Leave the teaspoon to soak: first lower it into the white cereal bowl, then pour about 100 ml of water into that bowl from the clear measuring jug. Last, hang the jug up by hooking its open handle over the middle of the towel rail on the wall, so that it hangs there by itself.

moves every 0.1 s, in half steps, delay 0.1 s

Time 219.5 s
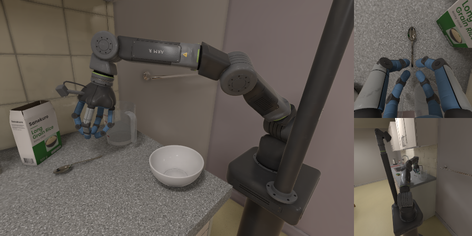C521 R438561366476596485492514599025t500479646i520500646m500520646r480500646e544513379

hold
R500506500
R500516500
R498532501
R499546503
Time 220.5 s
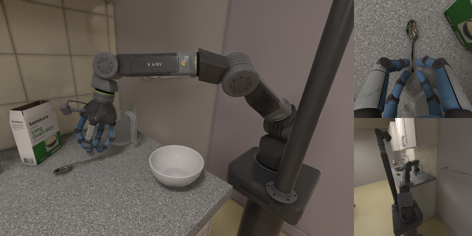C521 R437576367476596485492514599026t500479646i520500646m500521646r480500646e543514377

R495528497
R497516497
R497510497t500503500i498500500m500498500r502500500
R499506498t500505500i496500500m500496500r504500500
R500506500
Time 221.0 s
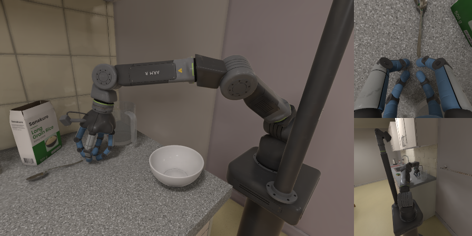C521 R436581366476596485492514599024t500481646i520500646m500520646r480500646e543516376

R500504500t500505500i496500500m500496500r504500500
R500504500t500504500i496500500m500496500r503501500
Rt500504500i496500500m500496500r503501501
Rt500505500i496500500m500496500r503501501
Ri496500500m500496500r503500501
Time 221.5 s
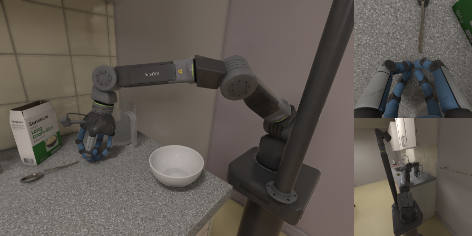C521 R436582367476596485492514599011t500488646i514500646m500514646r487500646e543516376

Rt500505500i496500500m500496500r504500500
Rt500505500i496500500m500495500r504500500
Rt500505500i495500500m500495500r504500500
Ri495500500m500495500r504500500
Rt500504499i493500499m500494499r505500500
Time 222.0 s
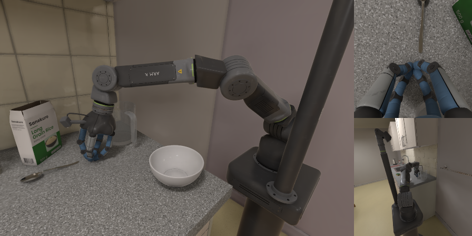C521 R436581367476596485492514599002t500492648i511500648m500510647r490500647e543516376

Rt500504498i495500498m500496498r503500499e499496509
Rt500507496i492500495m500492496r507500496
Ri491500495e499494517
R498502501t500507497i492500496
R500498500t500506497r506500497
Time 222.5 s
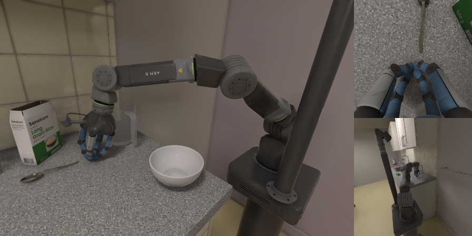C521 R436581366476596485492514599000t500493648i510500648m500509648r491500647e543515379

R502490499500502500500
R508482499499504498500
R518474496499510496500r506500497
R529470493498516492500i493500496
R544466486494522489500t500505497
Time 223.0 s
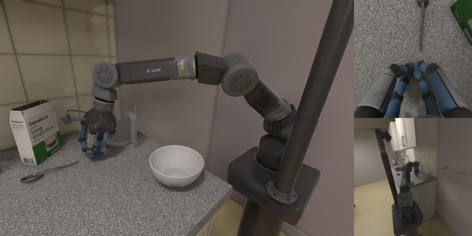C521 R438578366477596485497514599000t500493648i510500648m500509648r490501647e545512378

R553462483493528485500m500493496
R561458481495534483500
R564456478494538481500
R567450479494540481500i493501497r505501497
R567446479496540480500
